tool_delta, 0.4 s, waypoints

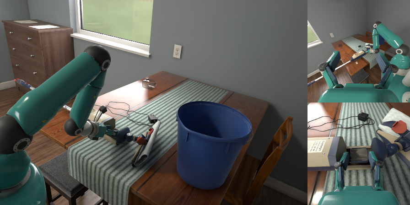R -143 600 883, 52 49 70, 80 -1 -60, 55. L -729 159 732, 93 7 37, 35 20 -92, 96. Camera 659, 4 44 90, 100 -9 0

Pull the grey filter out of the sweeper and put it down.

R580493453492446509492 L500500500
